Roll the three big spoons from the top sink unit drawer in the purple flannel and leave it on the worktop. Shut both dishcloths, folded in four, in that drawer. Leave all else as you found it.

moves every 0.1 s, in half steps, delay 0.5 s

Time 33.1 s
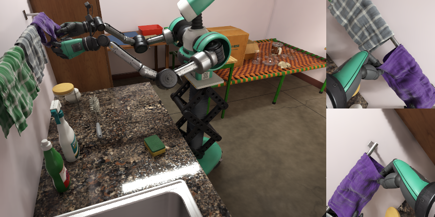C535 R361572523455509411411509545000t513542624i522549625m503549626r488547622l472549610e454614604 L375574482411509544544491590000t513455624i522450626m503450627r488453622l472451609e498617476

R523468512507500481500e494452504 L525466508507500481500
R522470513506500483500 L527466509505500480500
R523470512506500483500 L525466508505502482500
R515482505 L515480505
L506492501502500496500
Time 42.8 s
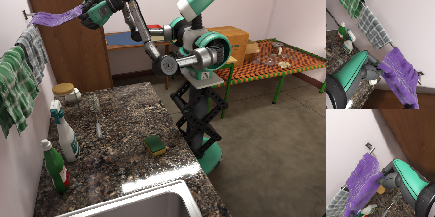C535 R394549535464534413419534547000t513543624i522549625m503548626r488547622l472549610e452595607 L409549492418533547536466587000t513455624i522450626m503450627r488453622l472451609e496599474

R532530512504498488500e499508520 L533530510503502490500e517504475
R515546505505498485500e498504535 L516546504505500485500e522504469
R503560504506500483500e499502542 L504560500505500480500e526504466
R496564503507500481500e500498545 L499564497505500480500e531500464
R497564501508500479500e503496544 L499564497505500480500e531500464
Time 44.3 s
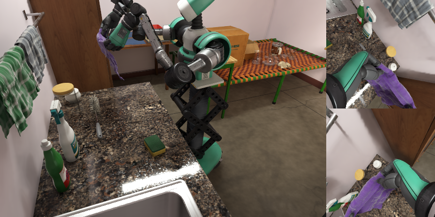C535 R411581540477552418432552552000t514543624i522550625m503548626r488547622l472549610e452600626 L425581497431552551523448583000t513455624i522450626m503450627r488453622l472451609e510603457

R479536496 L482536491
hold
hold
hold
hold
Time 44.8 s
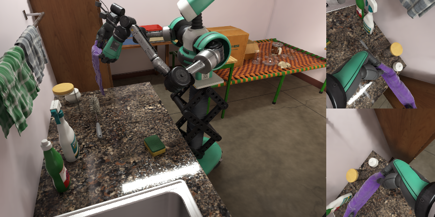C535 R403596538483557420438557554000t514543624i522550625m503548626r488547622l472549610e453605624 L418596495438557554517443580000t513455624i522450626m503450627r488453622l472451609e510608458

hold
hold
hold
hold
hold
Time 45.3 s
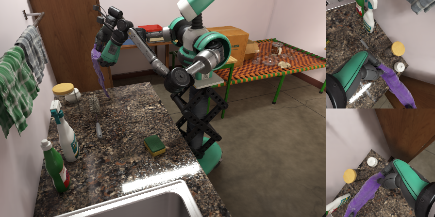C535 R402599537484558420439558554000t514543624i522550625m503548626r488547622l472549610e453607624 L416599494439558554516442580000t513455624i522450626m503450627r488453622l472451609e509610459

hold
hold
hold
hold
R494516499501500498500 L495516497501500498500
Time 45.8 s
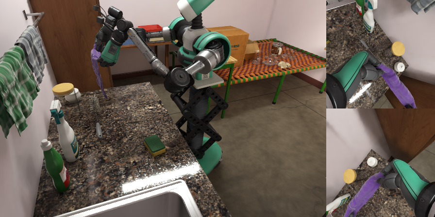C535 R402599537484558420439558554000t514543624i522550625m503548626r488547622l472549610e453607624 L416599494439558554516442580000t513455624i522450626m503450627r488453622l472451609e509610459

R489534499 L491534496
R486544497502500496500 L487544494502500496500
R486542497502502496500 L487542494
R487542495502502496500 L487542495502498496500
R488542496 L489542495e505510498
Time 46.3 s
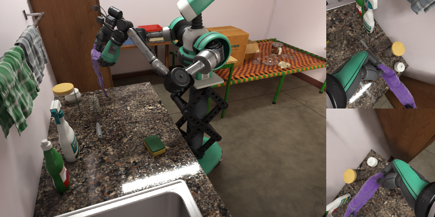C535 R402599537484558420439558554000t514543624i522550625m503548626r488547622l472549610e453607624 L416599494439558554516442580000t513455624i522450626m503450627r488453622l472451609e509610459

R488540496501500498500 L489542495502500496500
R489540499502500496500 L491540496
R497538501503500495500e501508507 L498538499500500496500
R507534504503500495500 L508532502501500494500
R521526508503500495500 L521526506502500492500
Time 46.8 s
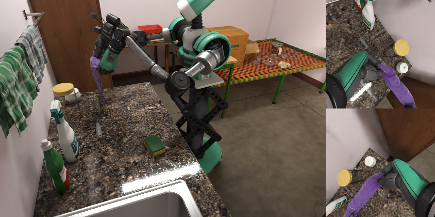C535 R399610536486559421441559555000t514543624i522550625m503548626r488547622l472549610e453611624 L413610493440559555514441579000t513455624i522450626m503450627r488453622l472451609e510614459

R529522513502500492500 L531520509504500493500
R534520513503500490500 L535518511504500491500
R534520513503500490500 L535520511503500490500
R534520513504500491500 L535520511503500490500
R534520513504500491500 L534522513503500490500
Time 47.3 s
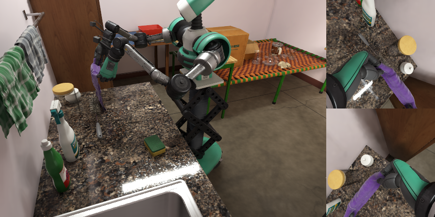C535 R398620536488561422443560556000t514543624i522550625m503548626r488547622l472549610e454614625 L413620493443561555512439579000t513455624i522450626m503450627r488453622l472451609e511618459

R534520513504500488500 L534520513503500490500
R534520513504500488500 L535520511504500488500e515504492
R534520513504500488500 L535518511504500488500
R534518513503500490500 L535518511503500490500
R533520514505500489500 L535522511503500490500
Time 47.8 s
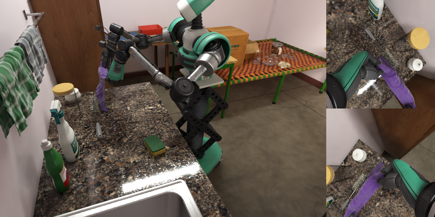C535 R406625539492563423447563557000t514543624i522550625m503548626r488547622l472549610e456618628 L421625496447563557507436577000t513455624i522450625m503450627r488453622l472451609e515621457

R534520513505500489500 L532520512504500488500
R534520513503498490500 L532518512504502488500
R534522513503498490500 L533520510503502490500
R532522512505498489500 L533522510503502490500e518498487
R530524511505498489500 L531524509503502490500e518488482
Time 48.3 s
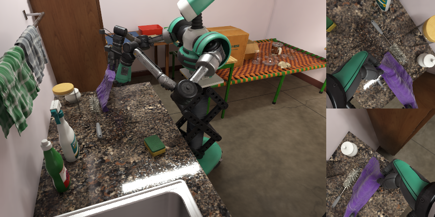C535 R416631542498566425454566559000t514543624i522550626m503548626r488547622l472549610e457621632 L431631499453566559500434575000t513455624i522450625m503450627r488453622l472451609e519623455

R529526510505496489500 L529524508503504490500e516492486
R528526512504496491500 L529526510504506488500
R528526512504496491500e506504514 L529528510504506488500
R528528512505496489500e504494520 L529526510501504489500
R528526512505494489500e503488521 L529526510501504489500
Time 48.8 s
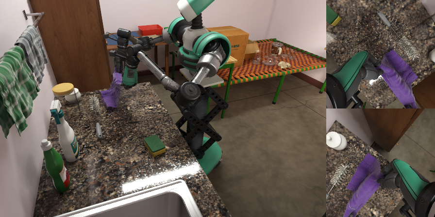C535 R425637545505569428460568562000t514543624i522550626m503548626r488547622l472549610e459624634 L440637503460569561495432573000t513455624i522450626m503450627r488453622l472451609e522625454

R530526511505496489500e504494518 L529526508503504490500
R530526511504496491500 L529526508503504490500
R529526510504496491500 L529526508503504490500
R528526512504496491500 L530526511501504489500
R529526513504496491500 L530526511500504491500
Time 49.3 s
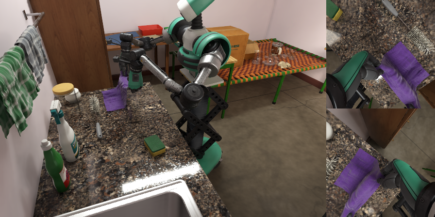C535 R433644548514571431463569563000t514543624i522550626m503548626r488547622l472549610e461626638 L448644505469571564491431572000t513455624i522450626m503450627r488453622l472451609e526626452

R529526513503494495500 L530526511499506493500
R532524512504494497500 L531524509
R532524512504496497500 L531524509499504497500
R532524512504496497500 L531524509499504497500
R530524511504496497500 L532524512498506495500
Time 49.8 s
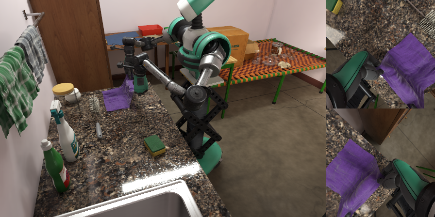C535 R441651551522572434467569564000t514543624i522550626m503548626r488547622l472549610e463626641 L456651508478572566488431571000t513455624i522450625m503450627r488453622l472451609e530628451

R529524513504496497500 L532524512498506495500
R529524513504496497500 L531524509
R532524512504494497500 L531524509500504496500
R532524512504494497500 L533524510498504495500
R528522512504496497500 L529522510497504496500
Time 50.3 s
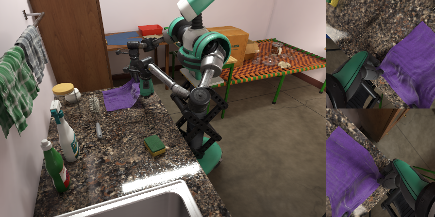C535 R449657553527573437466568565000t514543624i522550626m503548626r488547622l472549610e466629645 L463657511482573567488431572000t513455624i522450625m503450627r488453622l472451609e535630450

R518514509 L518512505
L506504501501502498500
hold
hold
hold
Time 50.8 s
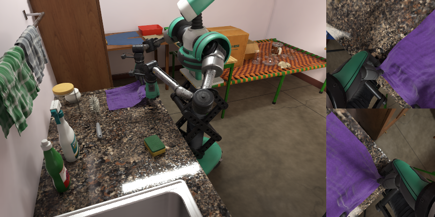C535 R458665556531574441465567565000t514543624i522550626m503548626r488547622l472549610e468631648 L473665514489574566488433573000t513455624i522450625m503450627r488453622l472451609e539632449

hold
Ri496477488m502489494
Rt505526487i498485493m501496496r500504500l499505500 Lt506476487i498513493m502507494r499495500l499496500
Rt502503497i499503499m501510500r499514501l499511500 Lt503499498i500495500m501494498r500490500l499488501
Rt501485501i500514500m500514500r500517500l499518501 Lt502516501i501486500m501485500r499479502l500482500
Rt503482501i501516500m501518501r500512500l500513500 L501498498t502520502i500483501m501487500r500484501l500487500
Rt502482501i502516499m501512500r501508499 Lt503521501i499485499m501488499r500490499l501494499
Rt501492500i501507500m501506500l502504499 Lt501509501i499494500m500495499l501496499
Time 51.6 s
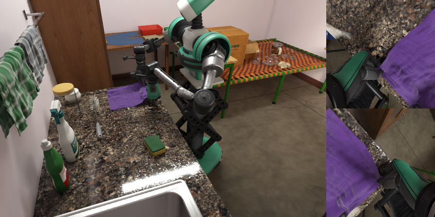C535 R460666557532575441465567566000t514543624i522550626m503548626r488547622l472549610e469632649 L474666514490574567489433573000t513455624i522450625m503450627r488453622l472451609e540633449

Rt500499500i501501500r500503500 Lt500501500m500499499l501497500
Li500502500
hold
Ri500499500
hold
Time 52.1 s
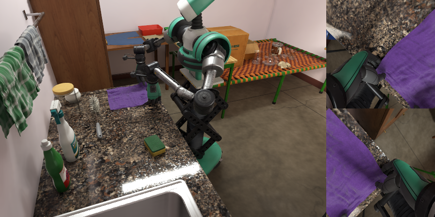C535 R460666557532575441465567566022t515528624i520566625m504566626r487564622l471566610e469632649 L475666514490574566488433573023t515472624i522434626m504435626r487434623l472434609e541632449

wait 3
L500502500
hold
hold
L500500500
hold
R499500502 L502500496
R495500520 L508498479499500502500m500499501
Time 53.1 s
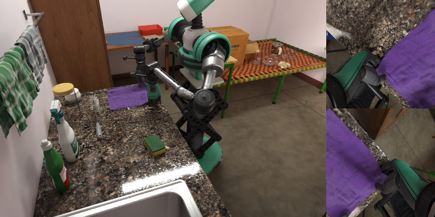C535 R460666557532575441465567566024t515527624i521566625m504567625r487567622l473568609e469632649 L474666514490574566489433573024t515473624i521434625m504434625r487434621l472431609e540632449

R489498539 L516496459
R484494550 L520492447
R485488548500498500500t500497500i500503500m500502500r500503500l500503500 L520488447500502500500t500503500i500497500m500497500r500497500l500497500
R486484542502494501500 L515480456496508500500
R487478534504488502500 L510470467494516499500
R488468523504480504500 L505462476489524499500
R492462516508474506500t500498500i500502500m500503500r500502500l500503500 L502458483487530500500t500502500i500498500m500498500r500497500l500498500
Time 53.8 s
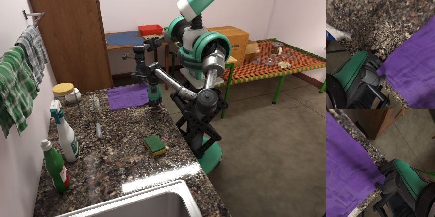C535 R459666560532575442465567566024t515527624i521566625m504567625r487567622l473568609e471630653 L475666511490574566489433573024t515473624i521434625m504434625r487434621l473431609e545630447

R493460510510472507500t500496500i500504500m500505500r500504500l500505500 L499460488486530502500t500504500i500496500m500496500r500496500l500496500e478482495
R495462506510472507500e479472489 L496466491485530504500e480476495
R490470497508472511500e478464491 L491472491482528509500e483474494
R486476488506472514500e478466487 L486476493482526513500e488480496
R487482482504472515500e479476485 L484482492481524515500
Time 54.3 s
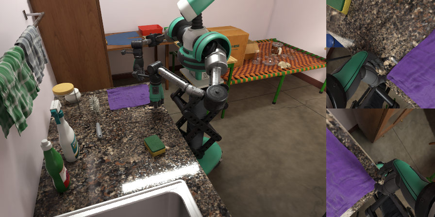C535 R455661571535576446458565564030t515524624i521569625m504569625r487569622l473571609e474625660 L480660499496577563497436577030t515476625i521431625m504430626r487431621l472428609e551623443

R488482480503472517500e482482482 L483482494481524515500
R488484480503472517500e485490481 L485484495481524515500
R487482482504474515500e485490481 L485484495481524515500
R487482482504474515500e486482484 L486484493481524515500
R487482482504474515500e487476487 L486482493481524515500
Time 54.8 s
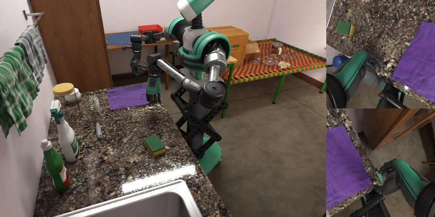C535 R454653573540583460439556556038t515521624i521573625m504574626r487573622l473576609e468618657 L479652496507585552519448583038t515479624i521427625m504427626r487427621l472425609e546618442

R487482482503474517500e488478487 L486482493480526517500
R488484483503474517500 L486484493480526517500
R489482481503472517500 L486484493481524515500
R487482482505472516500 L486482493481524515500
R487484482505474516500 L486484493481524515500
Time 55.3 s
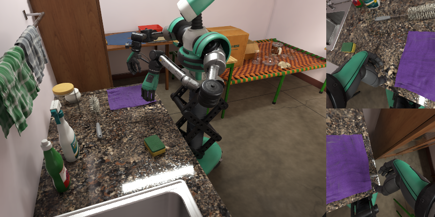C535 R449648568536590474418543538038t515520624i521573625m504574626r487573622l473576609e464614653 L474648494504594533546469583038t515480624i521427625m504427626r487427621l472425609e544617442

R488484483503474517500 L487484494481524515500
R488482483503474517500 L487484494481524515500
R488482483504472515500 L486484493481524515500
R487482482504472515500 L486484493481526515500
R488484480504474515500 L486486493484524514500
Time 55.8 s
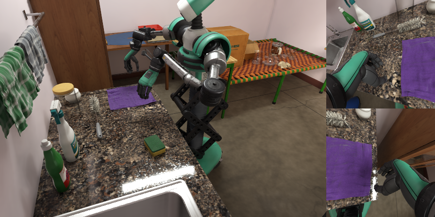C535 R445644563527595486406529517038t515520624i521573625m504574626r487573622l473576609e461610649 L470643491495599516567491573038t515480624i521427625m504427626r487427621l472425609e546614441

R489484481503474517500 L489490495488514510500
R490484484504474515500
R493490492502484510500
hold
hold
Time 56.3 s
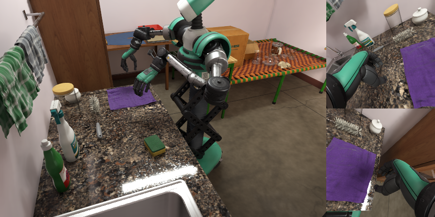C535 R442640559515599495401515494038t515520624i521573625m504574626r487573622l473576609e459608647 L465639489484599501582513556038t515480624i521427625m504427626r487427621l472425609e551612439

hold
B498501500
B492504500
B483509500
B474513500
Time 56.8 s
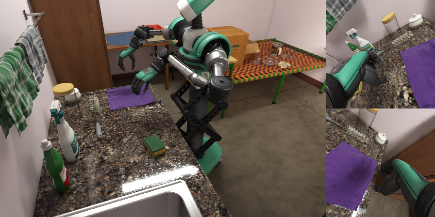C535 R439637556505600499403505477038t515520624i521573625m504574626r487573622l473576609e459607646 L464638488480598497585519550038t515480624i521427625m504427626r487427621l472425609e552611439

B466518501
B459521501
B453524501
B450525500
B449526500
